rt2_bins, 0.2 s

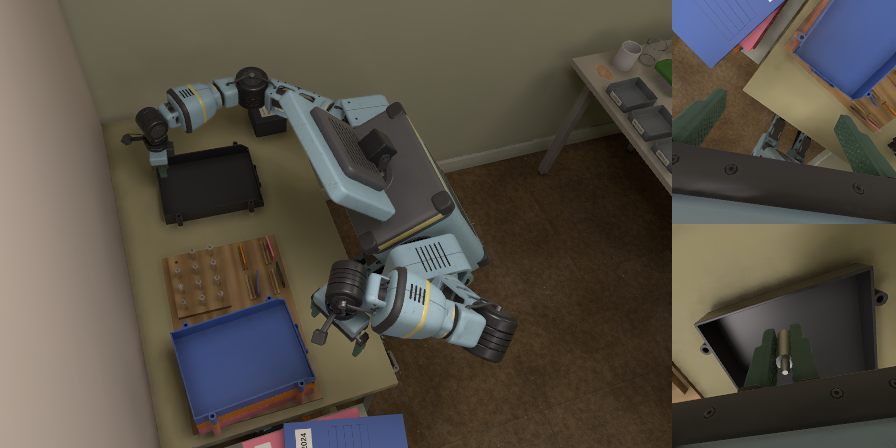R 628 -400 114, 0 1 -100, -12 -99 -1, 14. L 358 371 431, 0 0 -100, 45 -89 1, 110. Base. Camera 616 827 1611, -24 -50 -83, -94 32 8

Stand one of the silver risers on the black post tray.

0 124 89 130 128 128 127 254 128 128 128 128 128 128 0 128 128 128
